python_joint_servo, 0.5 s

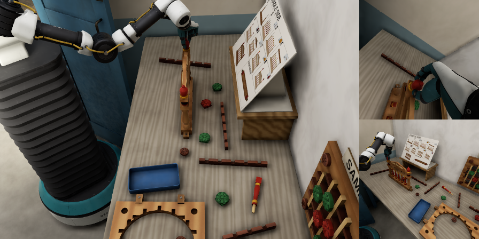R joints 50 14 65 36 -89 -42, 637 -285 242, 0 -1 -100, 76 65 0, 24, tips 15 26 124, 24 65 126, 6 66 125, -10 41 57, -22 40 52. Torso joints 448. Base. Camera 12 -1303 1024, 33 60 -73, 84 -54 -6
arm.servo_j([0.881, 0.250, 1.130, 0.623, -1.547, -0.733])
arm.gripper.move(0.024)
arm.move_thumb(0.015, 0.026, 0.124)
arm.move_index(0.024, 0.065, 0.126)
arm.move_middle(0.006, 0.066, 0.125)
arm.move_ring(-0.010, 0.041, 0.057)
arm.move_little(-0.022, 0.040, 0.052)
torso.move(0.448)
base.move(0.000, 0.000, 0.000)

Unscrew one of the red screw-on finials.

arm.servo_j([1.126, 0.258, 0.683, 0.735, -1.636, -1.242])
arm.gripper.move(0.010)
arm.move_thumb(0.015, 0.038, 0.121)
arm.move_index(0.023, 0.057, 0.124)
arm.move_middle(0.006, 0.062, 0.123)
arm.move_ring(-0.010, 0.042, 0.057)
arm.move_little(-0.022, 0.042, 0.051)
base.move(0.000, 0.000, -0.001)
